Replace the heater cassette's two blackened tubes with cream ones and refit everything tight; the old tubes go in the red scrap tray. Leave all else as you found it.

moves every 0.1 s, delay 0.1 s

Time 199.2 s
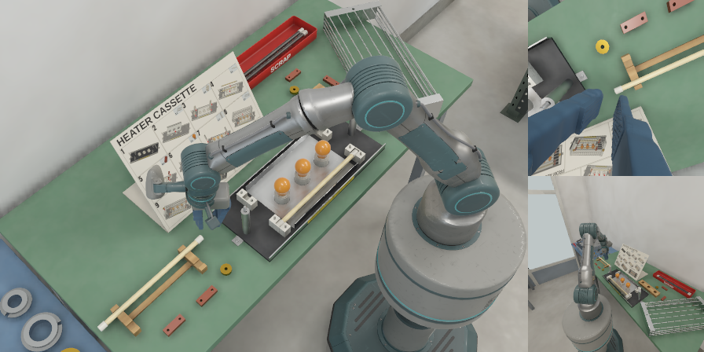C554 R459797428492599509400492497019e552691435

R456498475497544507500
R458505476497542507500
R463516479497537507500
R476531486498524505500
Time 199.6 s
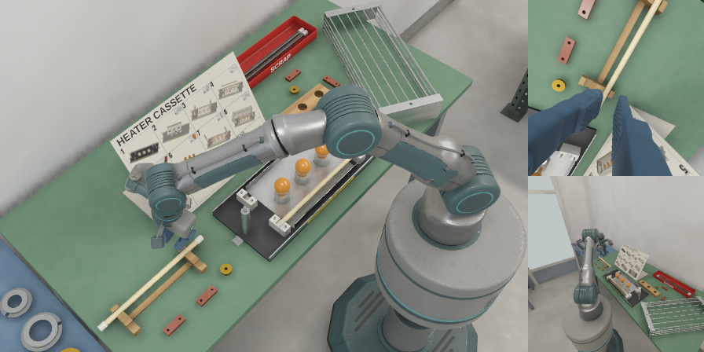C554 R441799418489599511418485555019e539704429

R490540494499511503500
R499535499
R502524500
R502511500
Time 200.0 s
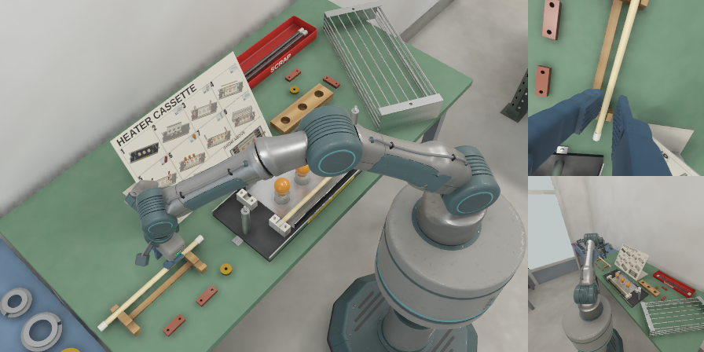C554 R436813415488599512428483567019e532714426

hold
hold
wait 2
R500506500
R498514501
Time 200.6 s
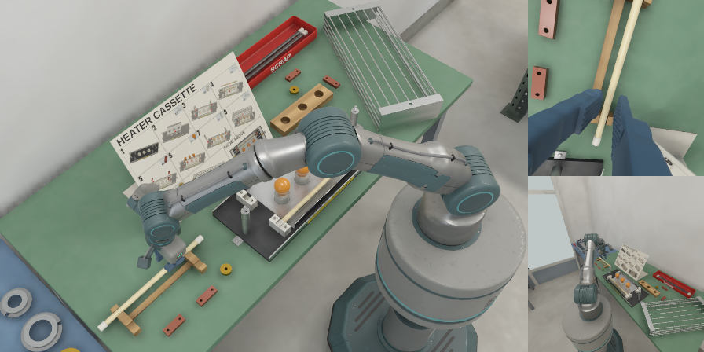C554 R436815415488599512428483567019e531715426

R496523501
R496526502
R497526502
R498522503
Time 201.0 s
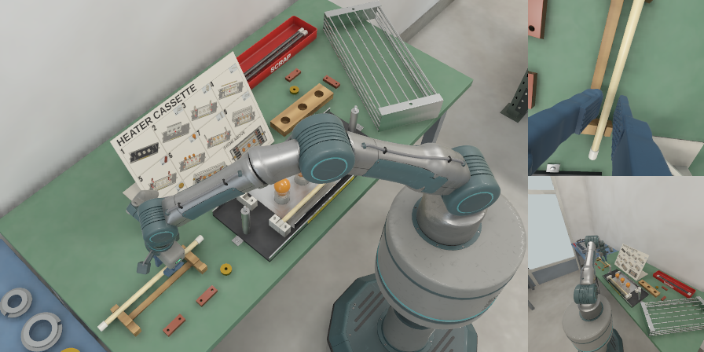C554 R435824416488599512428483567019e528720425

R500517501
R502513500
R502506499
hold
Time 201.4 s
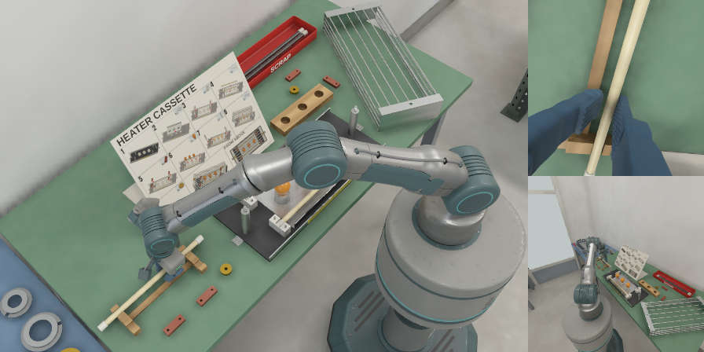C554 R434832416488599512428483567019e525724425

hold
R502498500500499500489
hold
hold
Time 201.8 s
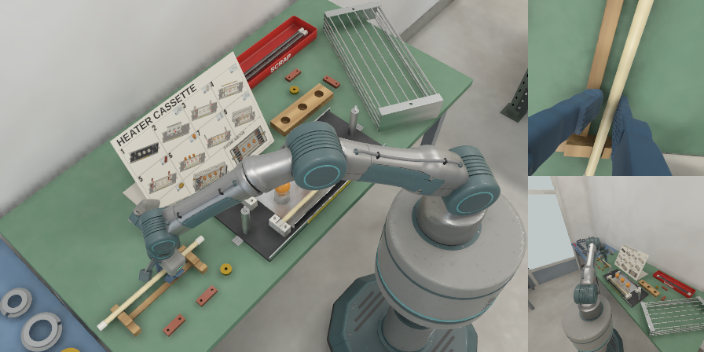C554 R434833416488599512428483567019e525724425

hold
hold
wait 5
R502488500
R502477501
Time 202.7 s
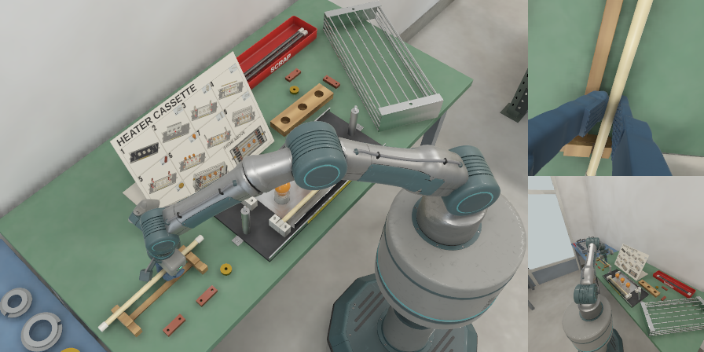C554 R434832416488599512427483566012e525724425

R507463506
R514458514499500500500
R527466528498501500500
R540481540498500499500
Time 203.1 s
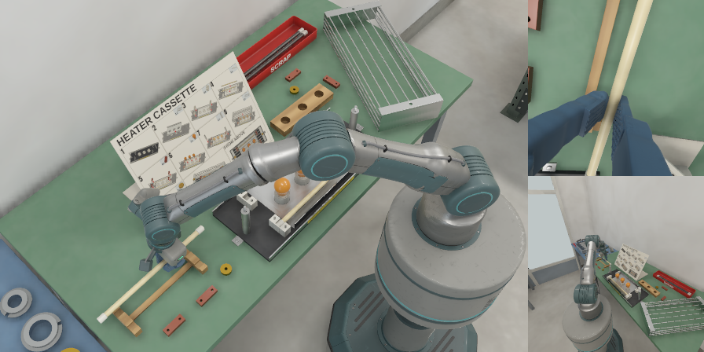C554 R436821419487599511427483566012e530716427

R547492547498500498500
R548494548498500497500
R547496548498500497500
R548496548497500498500
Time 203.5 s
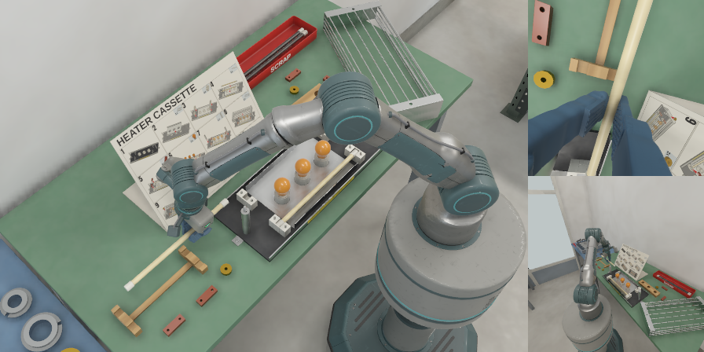C554 R453816436489599508427486567012e541700437

R548496549497500498500
R548495549498500498500
R548496549498500498500
R547496548498500498500
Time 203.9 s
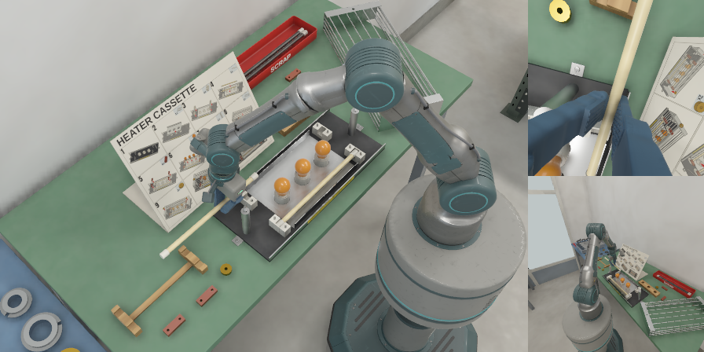C554 R472815456491600504427491567012e552691447

R548496549498500498500
R547496549499500498500
R548495549498500498500
R547495548498500497500
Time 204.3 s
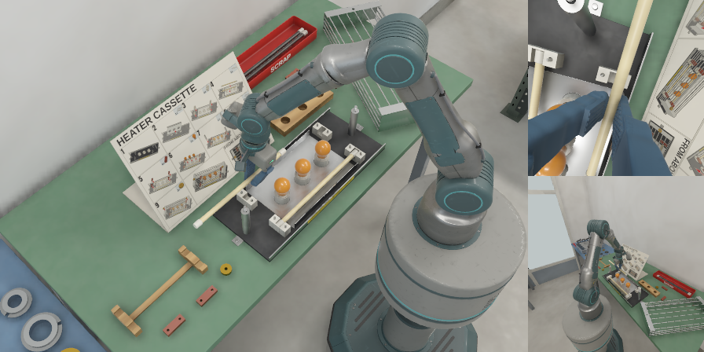C554 R493813478493600500426495567012e566683459

R548496549498500497500
R546499548
R540510540499500498500
R530522530
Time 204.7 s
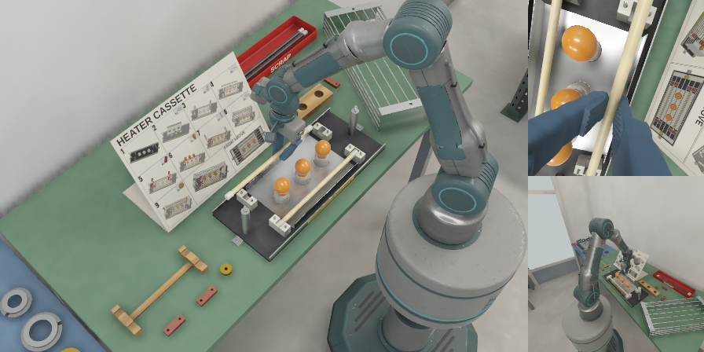C554 R512813497495600497426498567012e574681467

R516527517
R506522507
R501512500500500500500
hold
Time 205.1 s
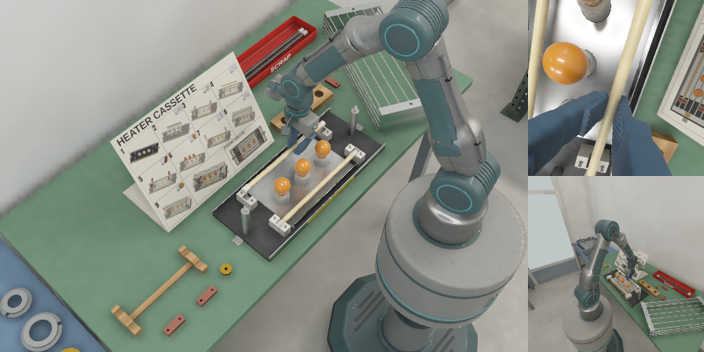C554 R518823503496600496426500567012e570685472

hold
hold
hold
R500499500
R499499500
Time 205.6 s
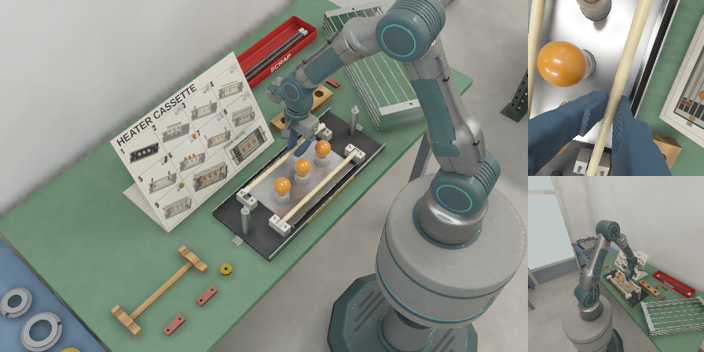C554 R518823503496600496426500568012e570685472

hold
R500499499
hold
hold
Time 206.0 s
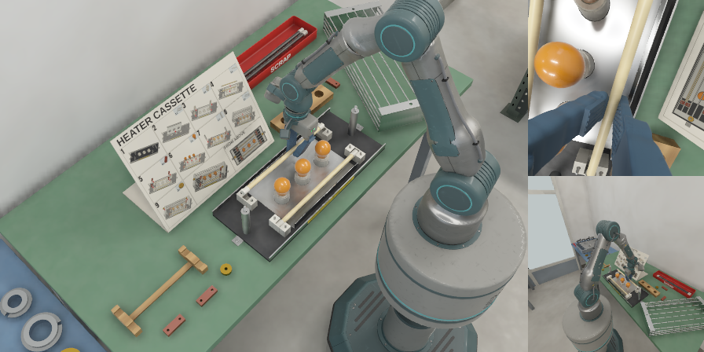C554 R517823503496600496426500568012e570685472

hold
R501505500
R502510500
R503512501
R504509502
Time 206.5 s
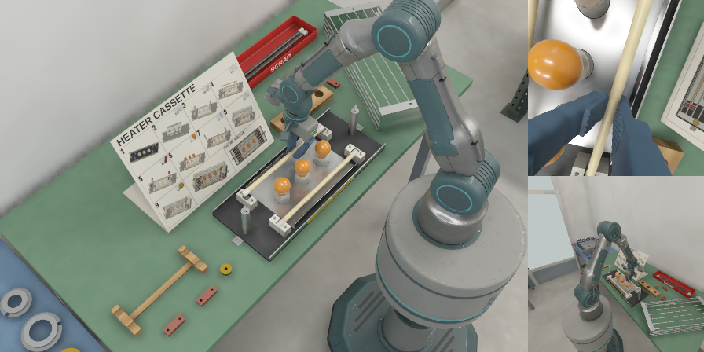C554 R517826503496600495426500568012e568686473

R505506504
R506503505501500500500
R504503504502501499500
R503505502503500498500
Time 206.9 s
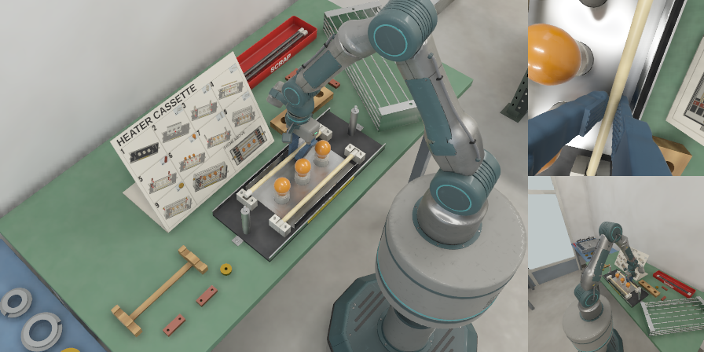C554 R519829505496600496426500568012e567687475

R502506501503500497500
R501506500502500498500
hold
hold
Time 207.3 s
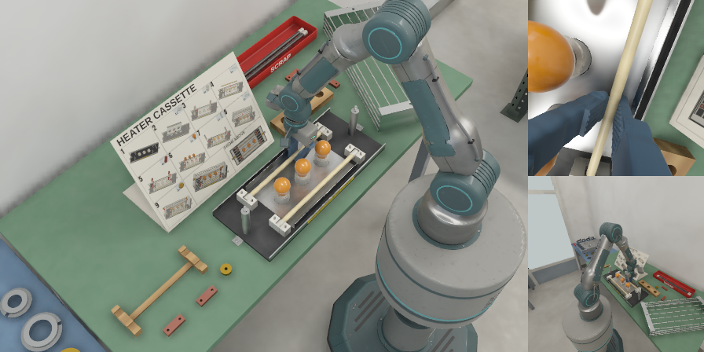C554 R519831505500600500426500568012e565689475

hold
R501500499
R501501498500500500510
R501501498500500500507
hold
R500499499
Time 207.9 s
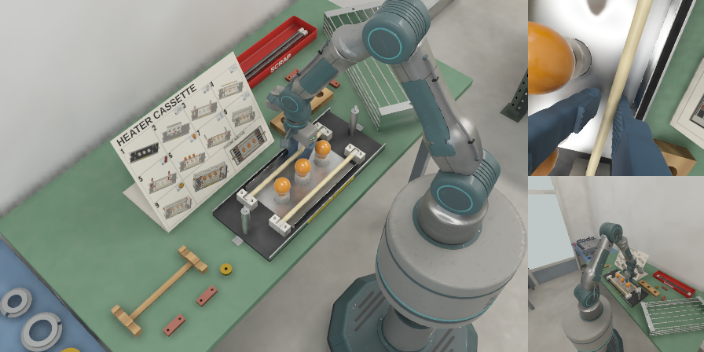C554 R519832505500600500426500568019e564689475

hold
R500496500
R500493501
R500486501
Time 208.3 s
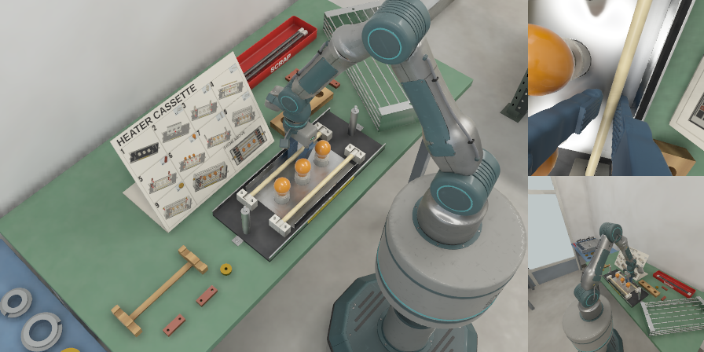C554 R518831505500600500426500568019e564689475

R500477500
R501463500
R501450500
R501440499
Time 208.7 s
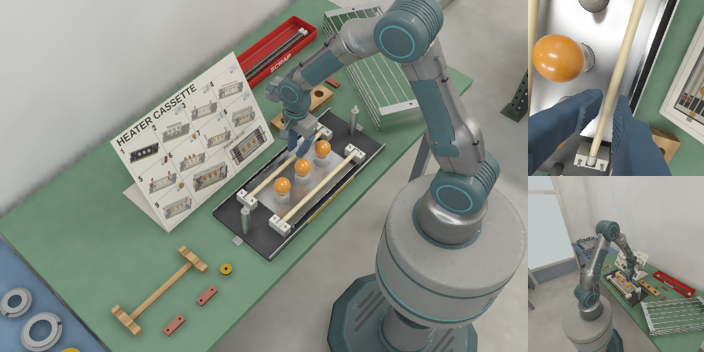C554 R518820505500600500426500568019e569685471

R498438495500499500504
R488451479500493500500
R477468461499487500508
R469486448499482500500
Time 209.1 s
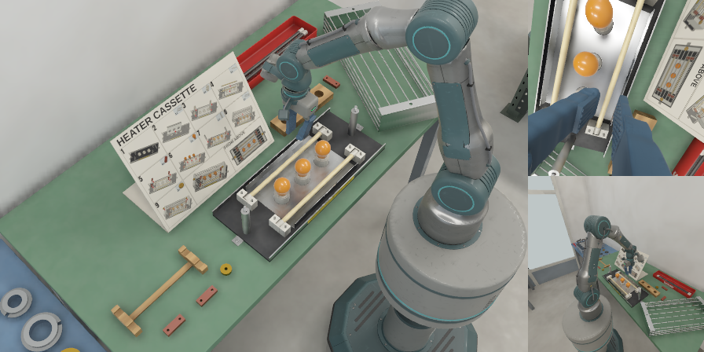C554 R515799500499600500422499563027e581677462

R465495443499481501504
R465501441498480501500
R466502441498480501504
R466501442498480502500
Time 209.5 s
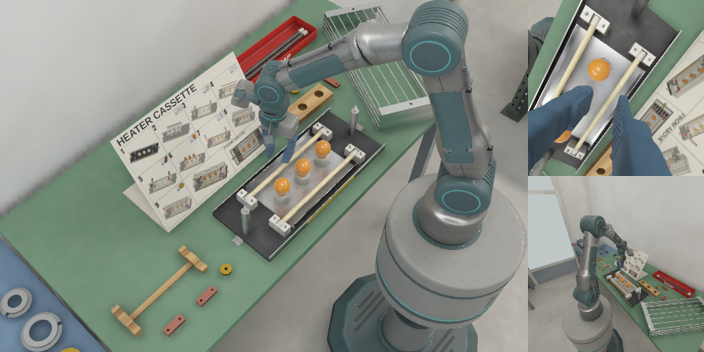C554 R500797475499600499407499537035e576678453

R466501442498480502504
R465501442498480502500
R465501441499480502504
R465501441499480503500
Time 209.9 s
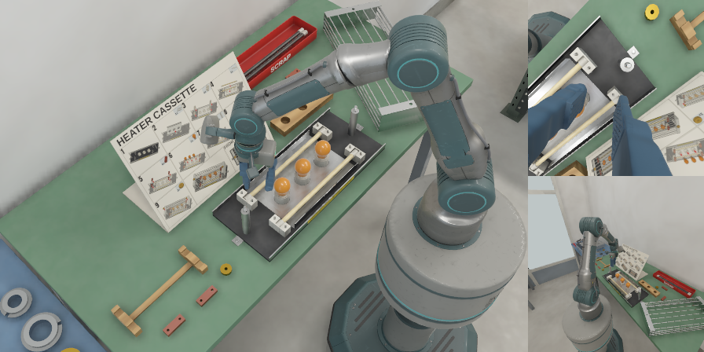C554 R487797455498600497401498514042e569680448

R466501441499480503504
R466502442498480503500
R466501442498480502503
R466501442499480502500
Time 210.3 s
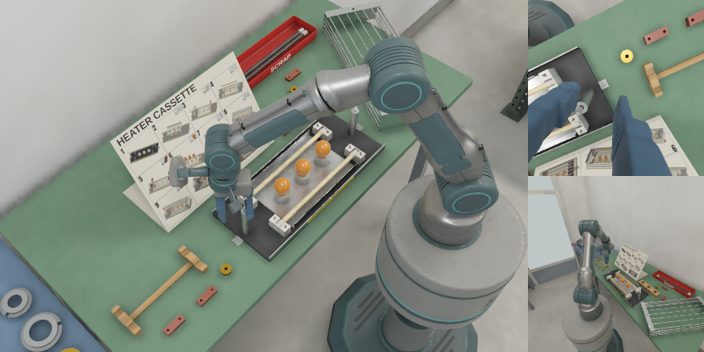C554 R473798431496600496401496486049e560685440

R466501442499480503505
R466502442499480503500
R466501442499480503503
R466501442499480503500
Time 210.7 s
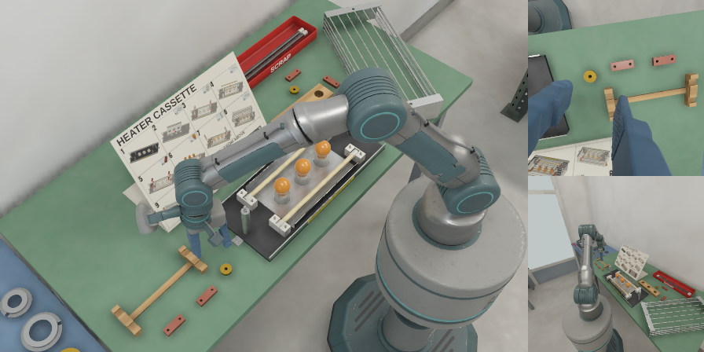C554 R459799408495600495409494459058e549694430

R466501442499481503504
R466502442499481503500
R467506444500481504500
R474523455500485503500
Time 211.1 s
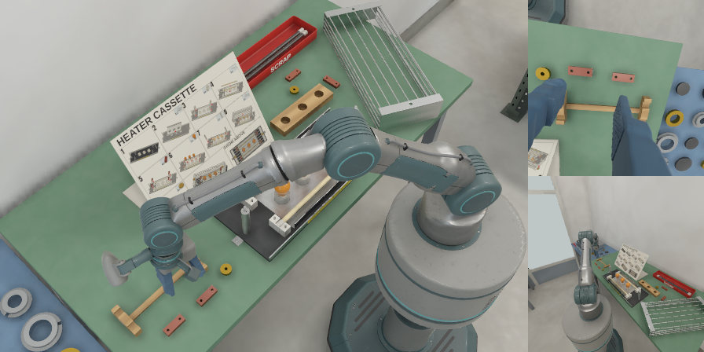C554 R445799385494600493423491436062e538708419

R483542469499489502500
R492554485
R497552495499498502503
R501540500499500502503
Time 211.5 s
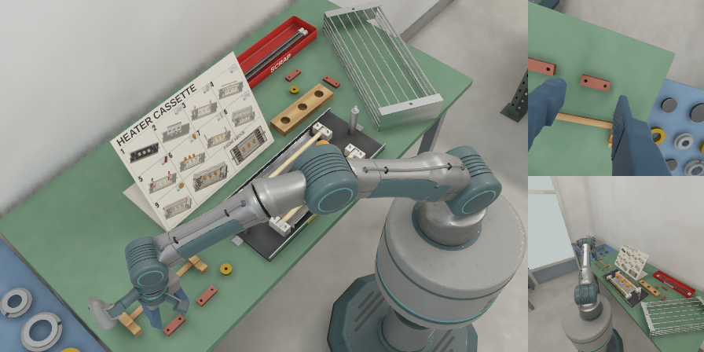C554 R438818374493599492433490427062e528726411

R502527501500500501503
R501512501
hold
hold
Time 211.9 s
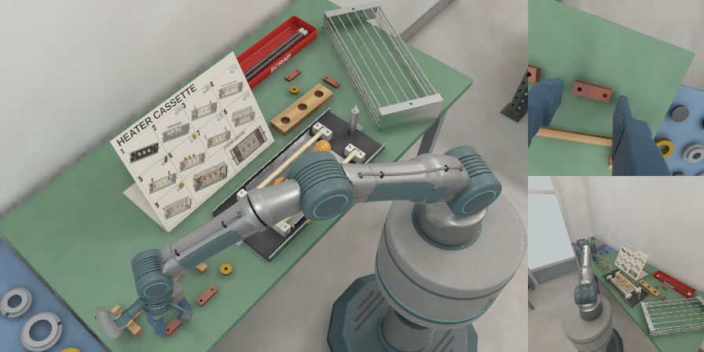C554 R438826374493599492433489427065e527729410

R502498500
R502499500
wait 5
R502498501
hold
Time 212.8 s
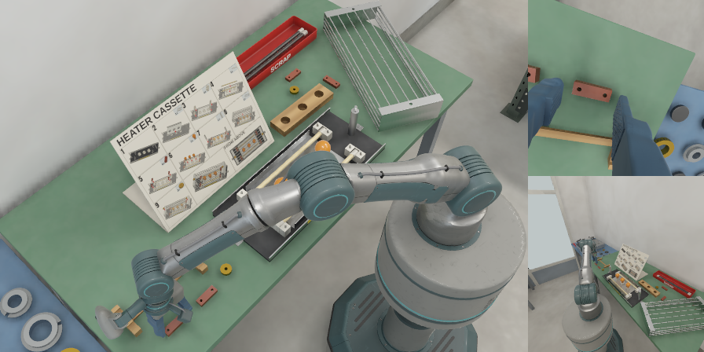C554 R438826374493599492433489427065e527729411

hold
R502498500
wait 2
R502503500
R502509500
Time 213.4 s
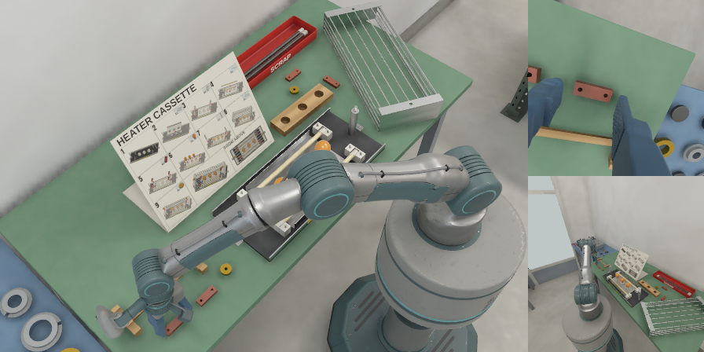C554 R438826374492599492433489427065e527728411

R503515501
R503516501
R503513502
R503509502
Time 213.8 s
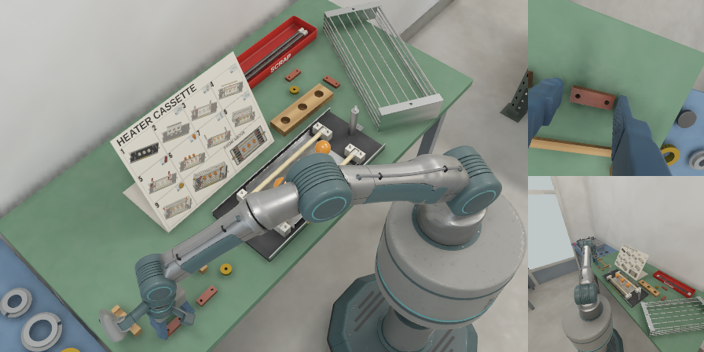C554 R439832374493599492433489427065e526730410

R503503502
R503500501
hold
R501498500499500500483
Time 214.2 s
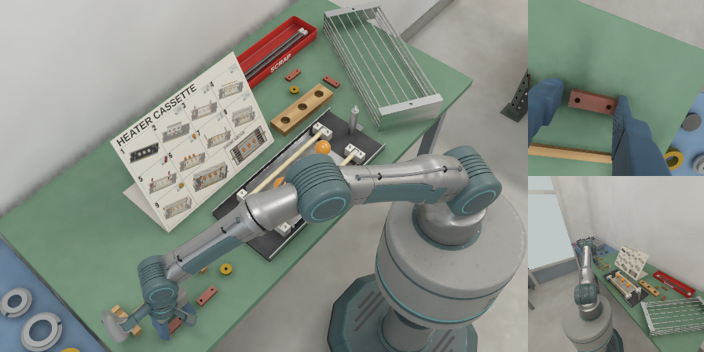C554 R439834375493599492433489427065e526731410

hold
hold
hold
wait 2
R502490500500499500490
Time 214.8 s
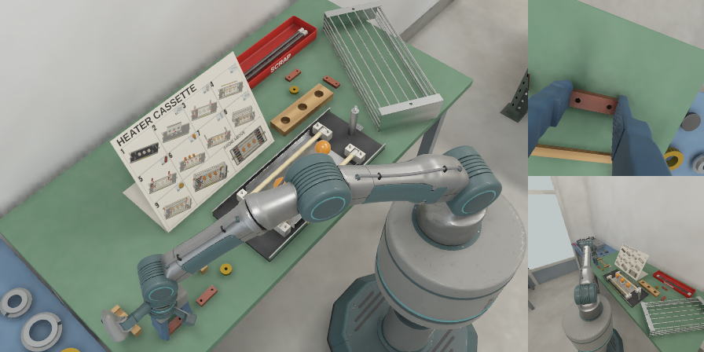C554 R439834375493599491433489427055e526731411

R504480502
R510468508501495501500
R520464517501489500500
R533466528502481500500
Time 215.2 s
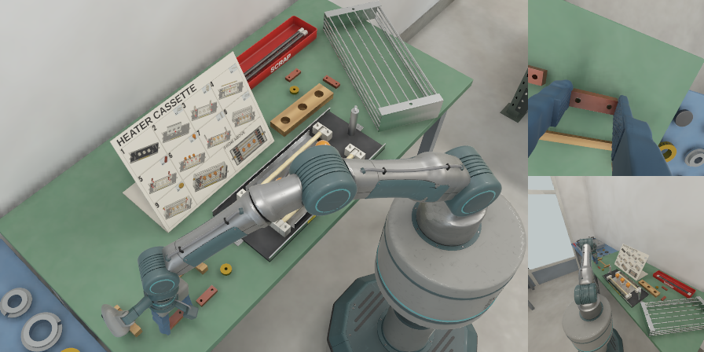C554 R441826377492599491437488423055e528726412

R543473537502475499500
R548478542502472499500
R549479543502472498500
R549479543502472498500
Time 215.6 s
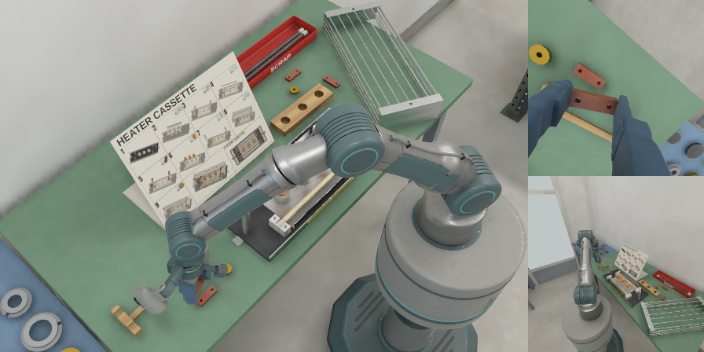C554 R460814394495599491471490405055e542702422

R549479543502471498500
R549479543501471498500
R549479543501471498500
R549479543501471498500
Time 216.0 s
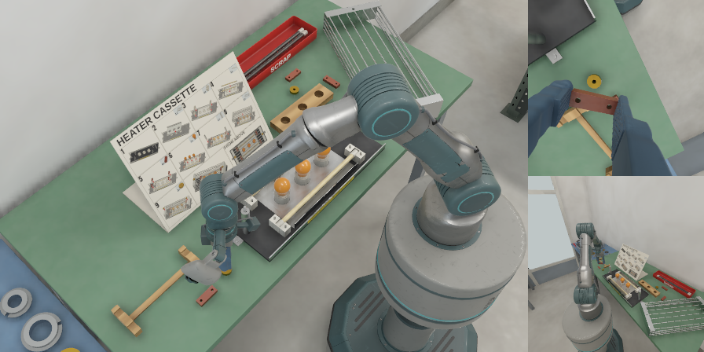C554 R477807409499600491506491401055e553691429

R549479543501471498500
R549479543500471498500
R549479543500471498500
R549481544500471498500
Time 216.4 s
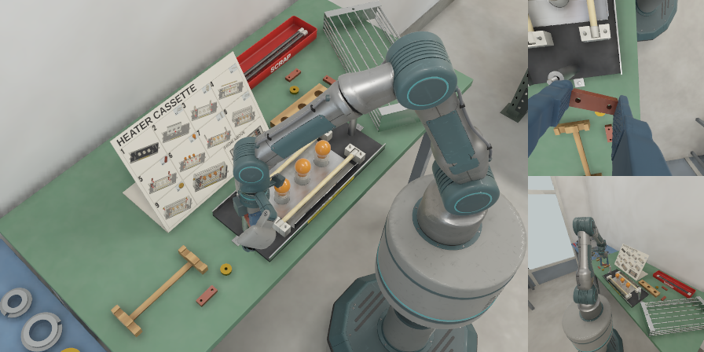C554 R499798428504600491550490414055e573678440

R547488542500473498500
R535514531500480498500
R521541518500488498500
R508555507
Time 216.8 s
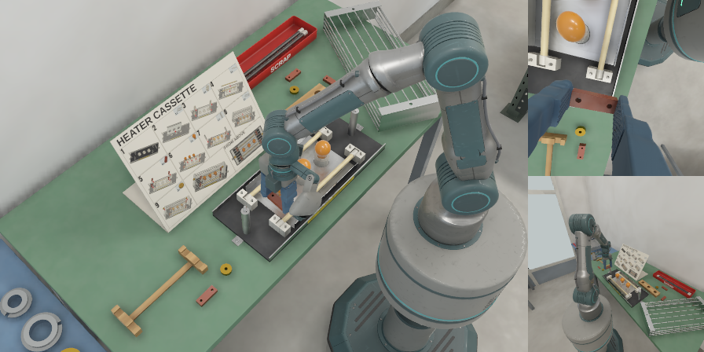C554 R513800441508599492571489431054e582675443

R503551502501498500500
R502537500
R502523500
R501510501
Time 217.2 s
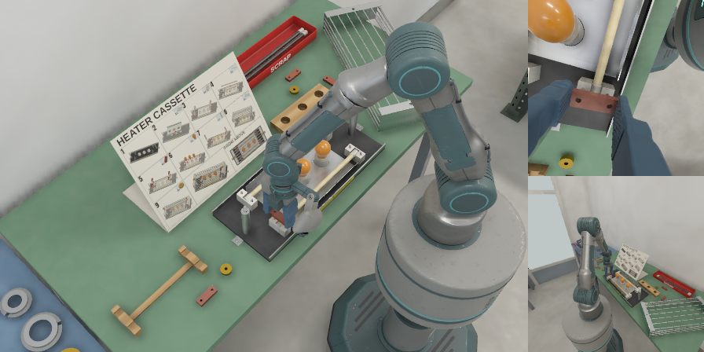C554 R514819442509599493574488433054e569681444

hold
hold
hold
R501500500
R501502500
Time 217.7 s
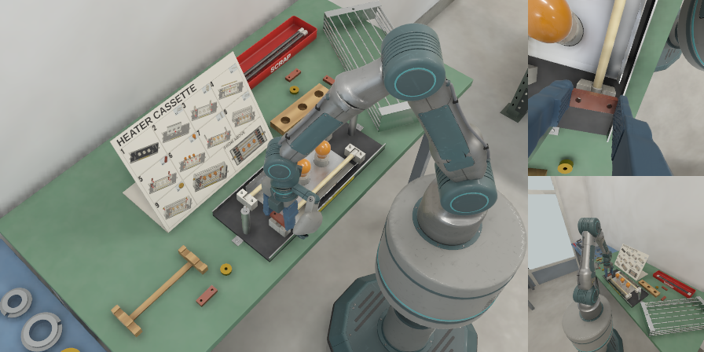C554 R514821442509599493574489433054e567682444

R501504500
R501504500
R501504500
R502504500
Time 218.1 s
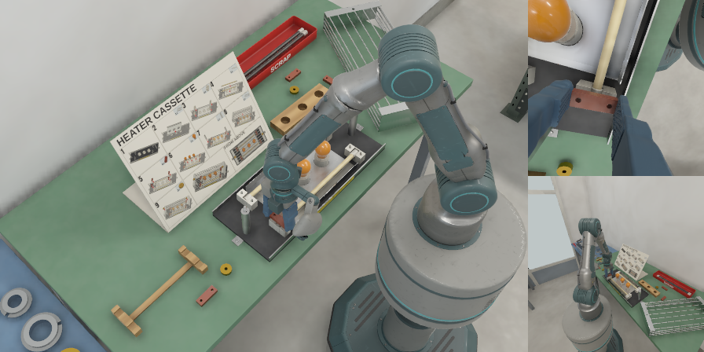C554 R513823442509599493574489433054e565682444

R502504500
R501504500
R501505500
R501507500
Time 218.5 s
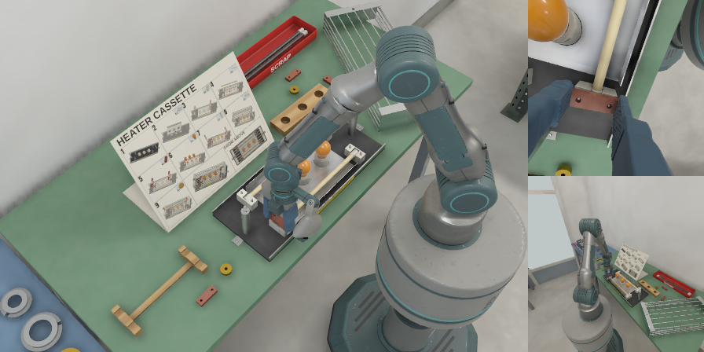C554 R513824442508599493574489433054e564683444

R501509500
R501499500
hold
hold
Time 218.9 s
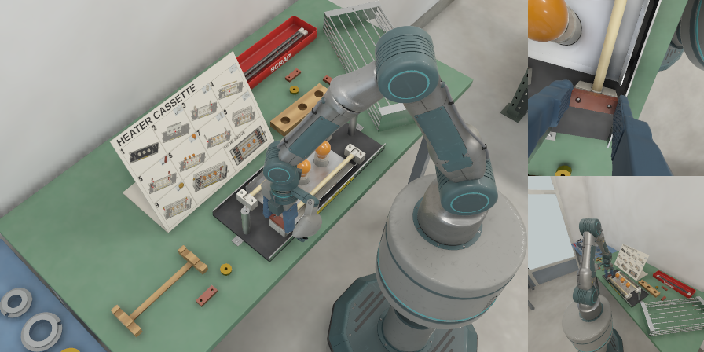C554 R513824442509599492573488433055e564683445

hold
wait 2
R501498500500500501510
R501498500500500501509
hold
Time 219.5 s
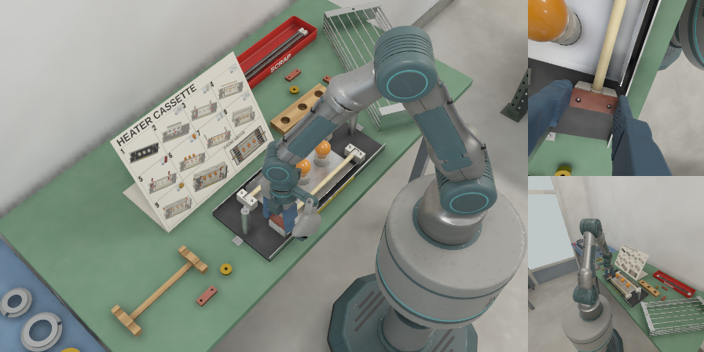C554 R513824442509599491573487433065e564683445

R501499500501500501500
R502498500
R503495499
R503490499
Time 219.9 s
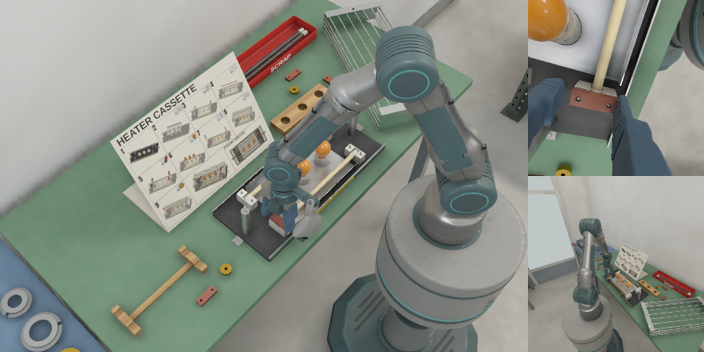C554 R514824442509599492573488433064e564683444

R503484499
R502473499
R501461500
R498452497500503500500
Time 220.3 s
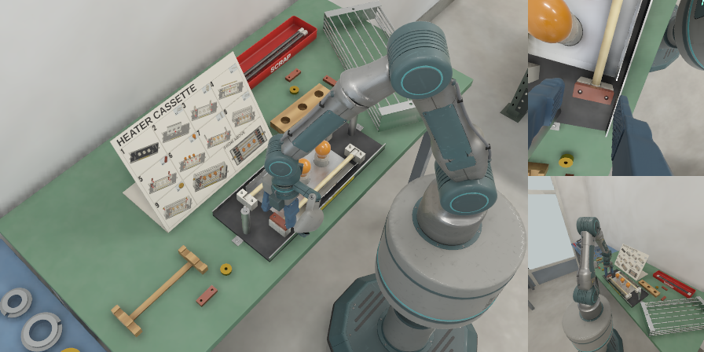C554 R514816441508599492573489433064e569680444

R491448491500508500500
R479459481501517500500
R465479470502528500500
R456498461502536500500
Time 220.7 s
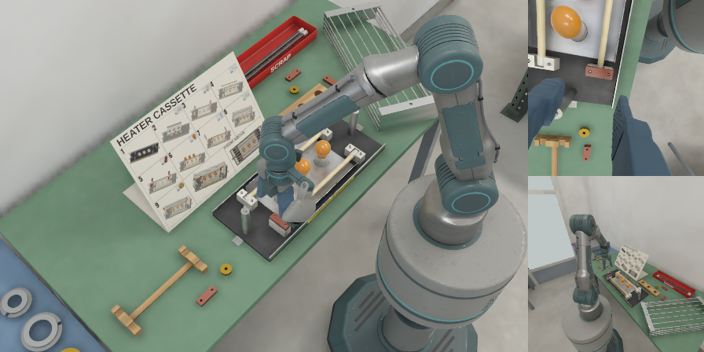C554 R508798436506599492561490422064e580676443

R452505458501538501500
R453505458500538502500
R453504459499538502500
R453504458499539502500
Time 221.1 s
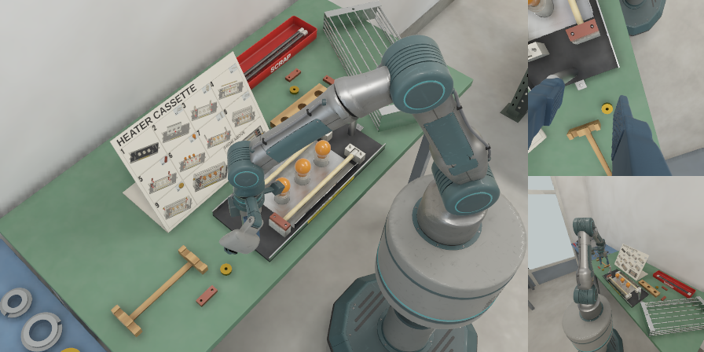C554 R489800420502600493513493401064e567681437

R452505458499539502500
R453505458498539502500
R453505459497538503500
R458513463497534503500
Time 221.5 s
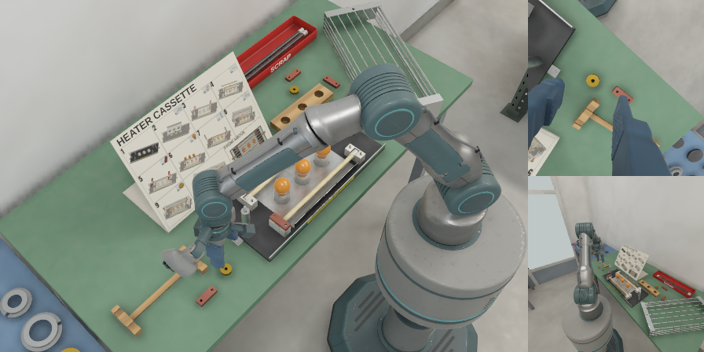C554 R467802401496600492454491412064e551693427

R466529470498527502500
R478542481498518501500
R490547491
R499541499499502502500
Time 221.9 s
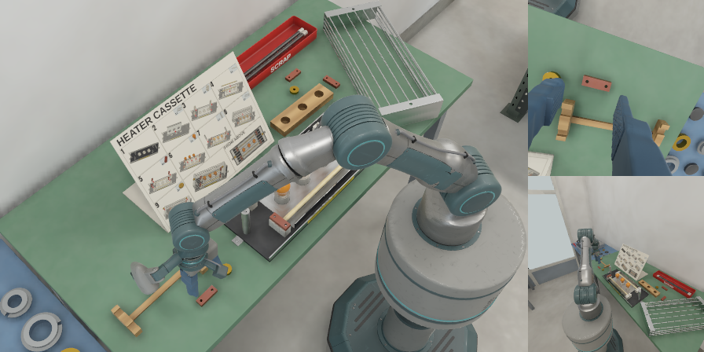C554 R457815392494599492432490427064e542702422

R502530501
R502517501
R501507500
hold
